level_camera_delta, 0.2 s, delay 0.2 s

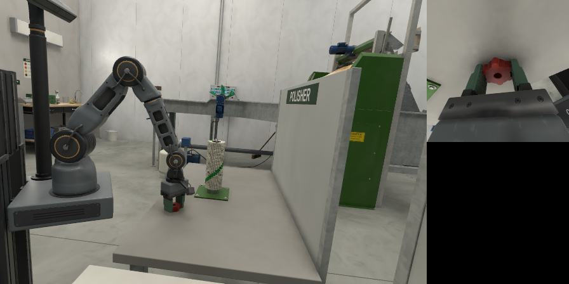R -123 409 868, 0 100 0, -62 1 -78, 47. Base. Camera 1184, 1 17 99, 100 -7 0

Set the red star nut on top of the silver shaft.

R503464504500499500490
